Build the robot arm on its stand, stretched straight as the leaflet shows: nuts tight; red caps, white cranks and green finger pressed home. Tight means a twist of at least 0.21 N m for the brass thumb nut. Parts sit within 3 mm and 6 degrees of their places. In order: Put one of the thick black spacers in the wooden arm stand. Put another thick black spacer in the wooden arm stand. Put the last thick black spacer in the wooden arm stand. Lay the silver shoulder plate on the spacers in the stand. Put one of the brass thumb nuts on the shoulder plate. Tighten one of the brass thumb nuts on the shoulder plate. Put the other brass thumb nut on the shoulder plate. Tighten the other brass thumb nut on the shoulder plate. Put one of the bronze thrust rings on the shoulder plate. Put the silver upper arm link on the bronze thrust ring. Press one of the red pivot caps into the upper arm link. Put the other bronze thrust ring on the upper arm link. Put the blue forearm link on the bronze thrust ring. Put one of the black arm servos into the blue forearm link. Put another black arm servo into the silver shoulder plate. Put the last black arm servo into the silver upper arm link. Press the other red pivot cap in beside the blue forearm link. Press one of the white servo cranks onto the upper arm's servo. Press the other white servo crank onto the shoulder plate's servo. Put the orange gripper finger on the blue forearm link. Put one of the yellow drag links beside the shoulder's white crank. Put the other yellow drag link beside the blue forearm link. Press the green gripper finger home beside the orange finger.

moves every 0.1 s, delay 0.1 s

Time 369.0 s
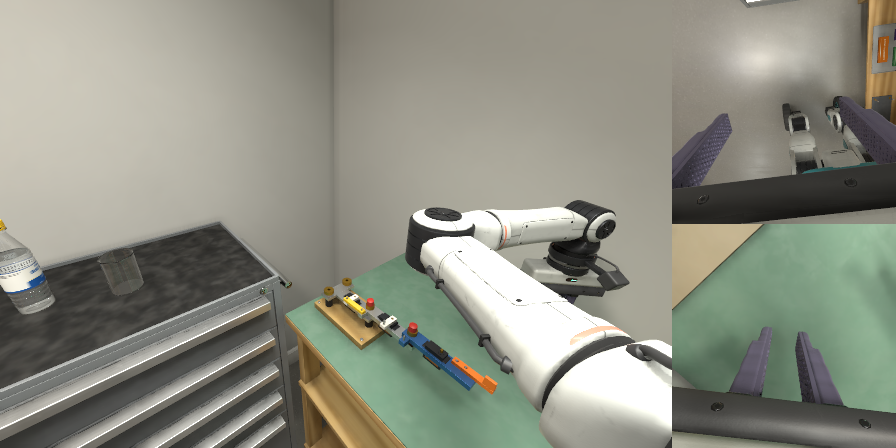C525 R609619361499600500401499514029e535549339 L414564264500600500576500565128e390509194 E460525

R564507482500515500500
R564507483500516499500
R562507484500515499500e559505489
R556508485501514499500e554506485 Le500500500
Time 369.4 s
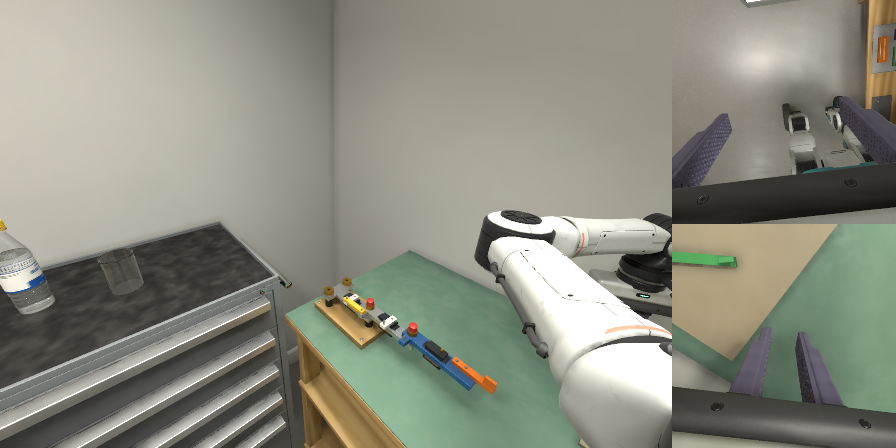C525 R637622354499600499407499537029e561549339 L414564264500600500576500565128e389509194 E460525

R549510487501512499500
R537515490501509499500
R523519494501506499500
R511516499
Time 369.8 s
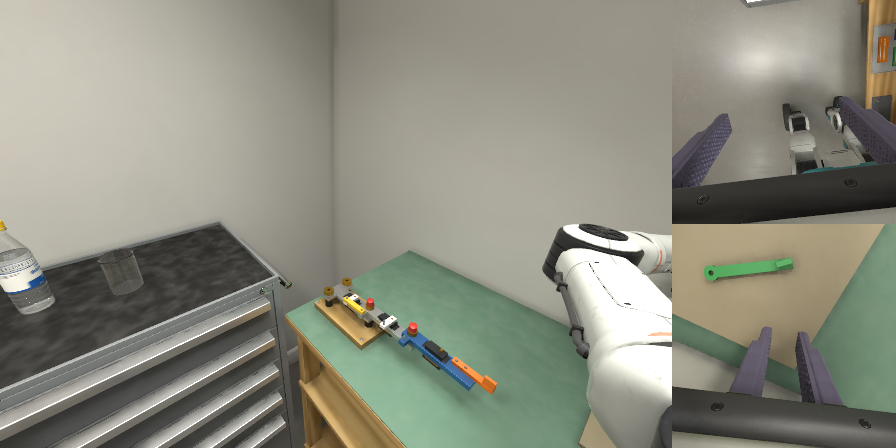C525 R657627349499600500415499552029e583551332 L414564265500600500576500565128e389509195 E460525

R503512501
R500506500
hold
hold
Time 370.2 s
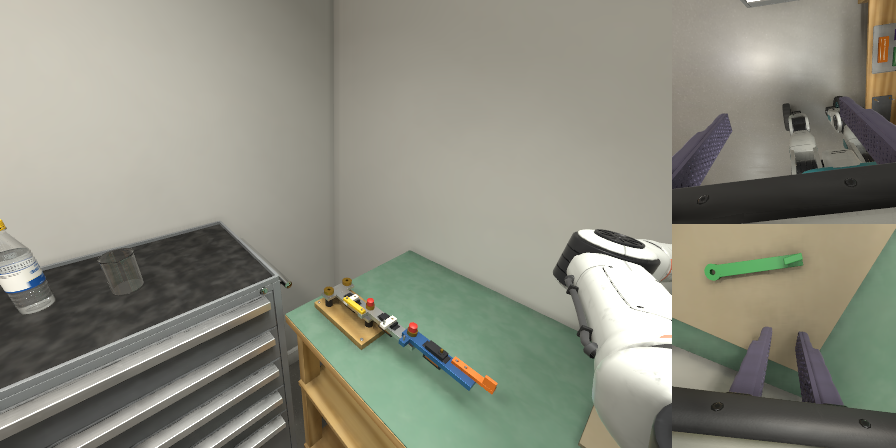C525 R658632349500600500415499553029e587553330 L414564264500600500576500565128e390509194 E460525

B499500500
B491500500
B478500500
B464500500
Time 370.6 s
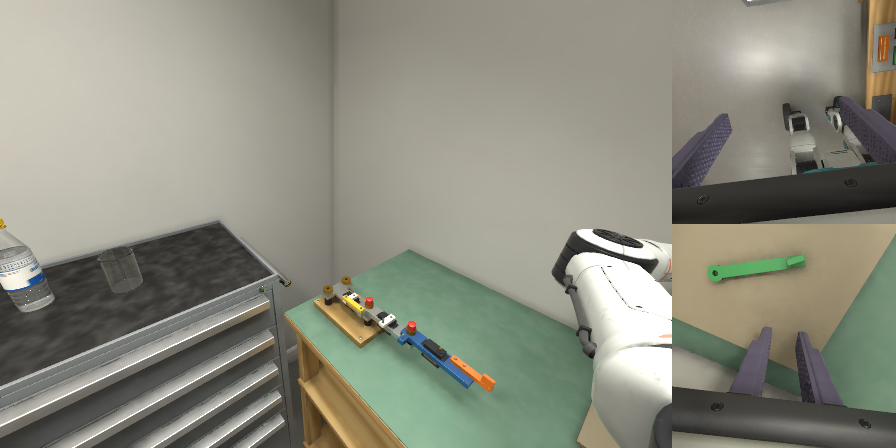C525 R659631348500600500415500553029e586552330 L414564264500600500576500565128e389509195 E460525

B452500500
B445500500
B442500500
B444500500
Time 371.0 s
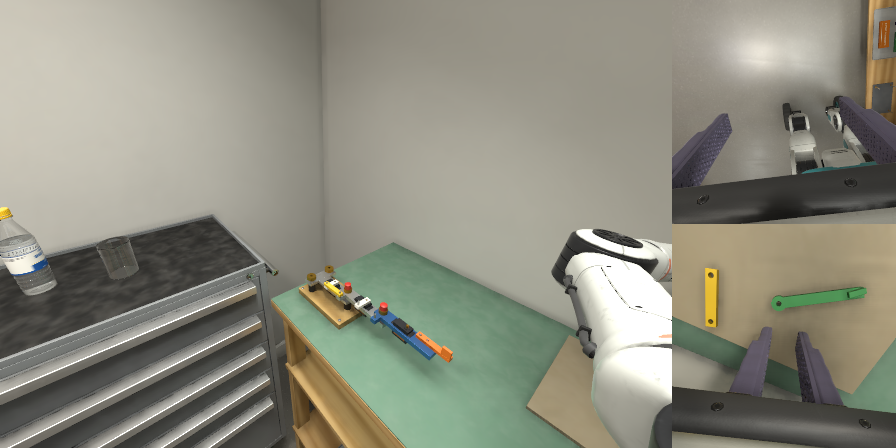C525 R658631349500600500415500553029e584553333 L414564264500600500576500565128e387509197 E460525

B451500500
B461500500
B474500500
B489500500
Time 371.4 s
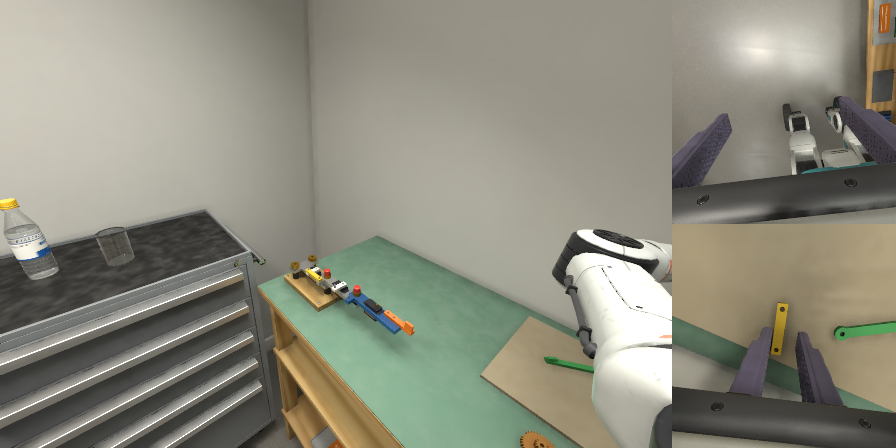C525 R658632349499600501415499553029e585553332 L414564265500600500576500565128e388509196 E460525

hold
hold
R498503502 B499500500
R498507502
